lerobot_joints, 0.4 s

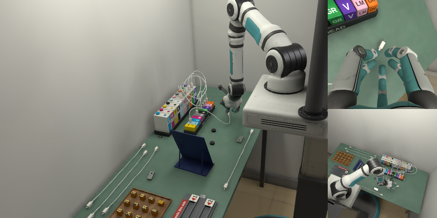R joints 44 59 122 17 -41 109, 390 -385 880, 30 -56 -77, -95 -24 -20, 28, tips 0 -22 147, 21 -7 147, 13 18 147, -13 18 147, -21 -7 146. Torso joints 866. Base. Camera -82 1171 1775, 45 -76 -48, -88 -46 -10
{"j1.pos": 44.0, "j2.pos": 59.3, "j3.pos": 122.2, "j4.pos": 16.9, "j5.pos": -41.2, "j6.pos": 108.8, "grip.pos": 18, "thumb_x.pos": 0.0, "thumb_y.pos": -22.5, "thumb_z.pos": 146.7, "index_x.pos": 20.8, "index_y.pos": -7.0, "index_z.pos": 146.6, "middle_x.pos": 12.7, "middle_y.pos": 17.5, "middle_z.pos": 146.9, "ring_x.pos": -13.0, "ring_y.pos": 18.1, "ring_z.pos": 146.7, "little_x.pos": -20.8, "little_y.pos": -6.9, "little_z.pos": 146.4, "t1.pos": 865.7, "forward.pos": 0.0, "left.pos": 0.0, "turn_left.pos": 0.0}

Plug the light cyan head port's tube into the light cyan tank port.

{"j1.pos": 45.9, "j2.pos": 66.5, "j3.pos": 111.7, "j4.pos": 15.6, "j5.pos": -38.0, "j6.pos": 107.2, "grip.pos": 18, "thumb_x.pos": 0.0, "thumb_y.pos": -22.3, "thumb_z.pos": 146.6, "index_x.pos": 20.5, "index_y.pos": -6.2, "index_z.pos": 146.7, "middle_x.pos": 12.8, "middle_y.pos": 17.6, "middle_z.pos": 146.8, "ring_x.pos": -13.0, "ring_y.pos": 18.5, "ring_z.pos": 146.7, "little_x.pos": -20.4, "little_y.pos": -6.8, "little_z.pos": 147.0, "t1.pos": 865.7, "forward.pos": 0.0, "left.pos": 0.0, "turn_left.pos": 0.0}
